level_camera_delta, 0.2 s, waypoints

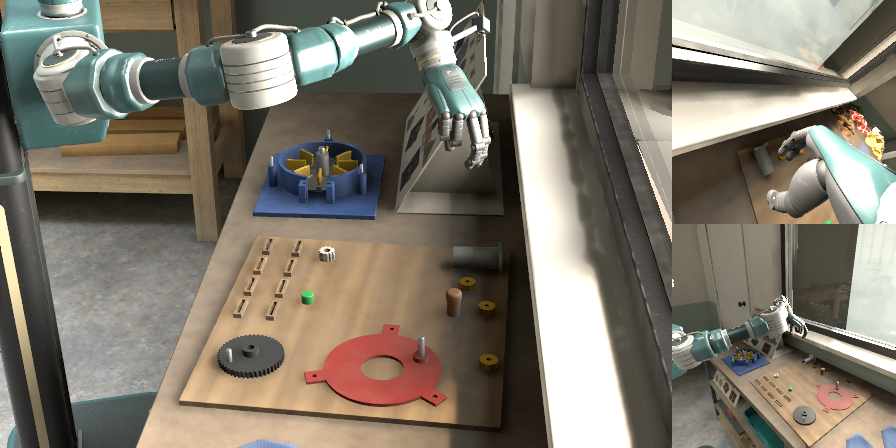R 181 723 1574, -2 100 2, 47 2 -88, 50, tips 15 14 125, 23 79 126, 6 80 126, -10 40 66, -21 39 59. Base. Camera 906, -1 47 88, 100 3 0

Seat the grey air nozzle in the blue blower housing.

R511538472499527500500t500500500i500500500m500499500r500500500l500500500 B500500500
